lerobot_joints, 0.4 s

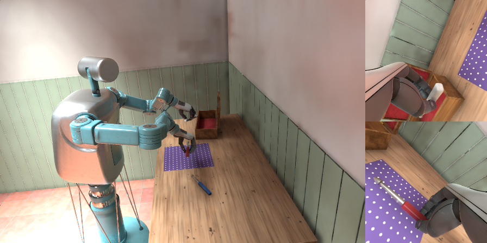R joints 97 18 -99 106 47 -82 93, 519 -19 80, 0 0 -100, 100 0 0, 11, tips 16 33 124, 20 59 126, 5 59 125. L joints 58 38 -41 125 21 -104 28, 539 240 159, 18 36 -91, -97 19 -12, 12, tips 13 -31 124, 21 -56 126, 5 -59 125. Torso joints 242. Base. Camera 548 -1311 796, -3 92 -39, 100 -1 -9
{"right_j1.pos": 97.2, "right_j2.pos": 18.4, "right_j3.pos": -98.6, "right_j4.pos": 106.0, "right_j5.pos": 47.2, "right_j6.pos": -82.3, "right_j7.pos": 93.4, "right_grip.pos": 12, "right_thumb_x.pos": 15.8, "right_thumb_y.pos": 32.5, "right_thumb_z.pos": 124.0, "right_index_x.pos": 20.5, "right_index_y.pos": 58.6, "right_index_z.pos": 125.6, "right_middle_x.pos": 4.6, "right_middle_y.pos": 58.7, "right_middle_z.pos": 124.9, "left_j1.pos": 58.4, "left_j2.pos": 37.8, "left_j3.pos": -40.8, "left_j4.pos": 124.5, "left_j5.pos": 21.1, "left_j6.pos": -104.5, "left_j7.pos": 27.8, "left_grip.pos": 12, "left_thumb_x.pos": 13.1, "left_thumb_y.pos": -30.7, "left_thumb_z.pos": 124.1, "left_index_x.pos": 20.7, "left_index_y.pos": -55.6, "left_index_z.pos": 125.7, "left_middle_x.pos": 4.7, "left_middle_y.pos": -59.1, "left_middle_z.pos": 124.9, "t1.pos": 241.8, "forward.pos": 0.0, "left.pos": 0.0, "turn_left.pos": 0.0}

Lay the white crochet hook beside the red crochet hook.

{"right_j1.pos": 97.2, "right_j2.pos": 18.5, "right_j3.pos": -98.6, "right_j4.pos": 106.1, "right_j5.pos": 47.1, "right_j6.pos": -82.1, "right_j7.pos": 93.3, "right_grip.pos": 0, "right_thumb_x.pos": 17.4, "right_thumb_y.pos": 50.5, "right_thumb_z.pos": 118.0, "right_index_x.pos": 20.8, "right_index_y.pos": 46.6, "right_index_z.pos": 120.6, "right_middle_x.pos": 4.2, "right_middle_y.pos": 53.6, "right_middle_z.pos": 123.0, "left_j1.pos": 58.5, "left_j2.pos": 37.7, "left_j3.pos": -41.0, "left_j4.pos": 124.4, "left_j5.pos": 21.0, "left_j6.pos": -104.6, "left_j7.pos": 27.8, "left_grip.pos": 0, "left_thumb_x.pos": 14.9, "left_thumb_y.pos": -43.4, "left_thumb_z.pos": 120.3, "left_index_x.pos": 20.0, "left_index_y.pos": -43.8, "left_index_z.pos": 120.9, "left_middle_x.pos": 4.9, "left_middle_y.pos": -57.6, "left_middle_z.pos": 124.4, "t1.pos": 241.8, "forward.pos": -7.6, "left.pos": 4.4, "turn_left.pos": 1.9}
